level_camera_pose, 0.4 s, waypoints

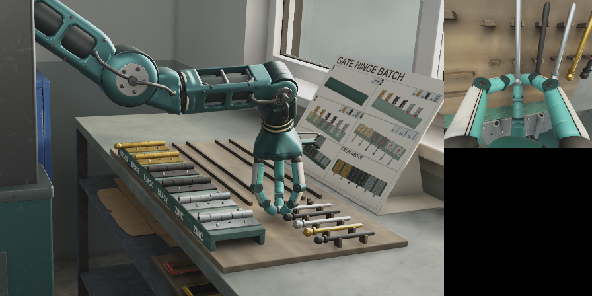R 127 442 1212, 7 98 -16, -12 -15 -98, 9, tips 0 -14 151, 11 6 152, -11 6 152. Base. Camera 476, 1 26 96, 100 -5 0
R532610553507598484488485402009t500500500i500500500m500500500 B500500500

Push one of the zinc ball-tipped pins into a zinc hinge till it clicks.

R532604553507598484488485402011t500521488i474485480m527485480
